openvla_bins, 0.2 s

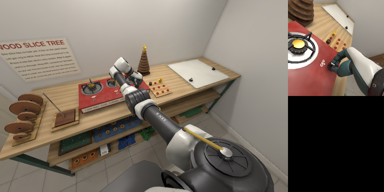R -58 -96 800, -4 72 70, 90 -28 33, 6, tips 15 37 124, 25 58 125, 8 58 125, -10 43 55, -22 42 51. Base. Head -36 41. Camera 611, 4 -71 -70

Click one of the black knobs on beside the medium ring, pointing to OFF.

128 132 132 128 128 128 0 128 128 128 128 128 128 128 128 128 128 128 128 128 128 128 128 128 128 128 128
